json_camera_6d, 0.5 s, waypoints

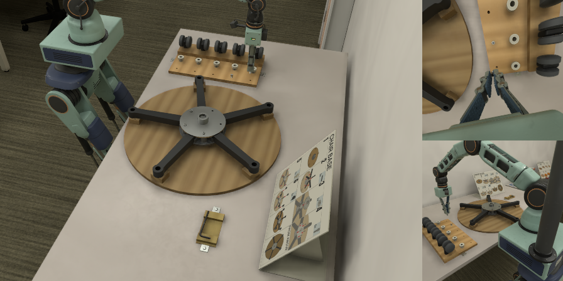R 159 -300 1785, -1 72 70, 14 -69 71, 8. Base. Camera 1116, 1 -71 -70
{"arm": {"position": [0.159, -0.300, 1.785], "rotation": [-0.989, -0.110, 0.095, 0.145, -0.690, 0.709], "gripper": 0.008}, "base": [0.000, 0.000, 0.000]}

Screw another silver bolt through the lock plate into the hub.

{"arm": {"position": [0.123, -0.261, 1.692], "rotation": [-0.889, 0.307, -0.340, -0.457, -0.627, 0.631], "gripper": 0.000}, "base": [0.000, 0.000, 0.000]}
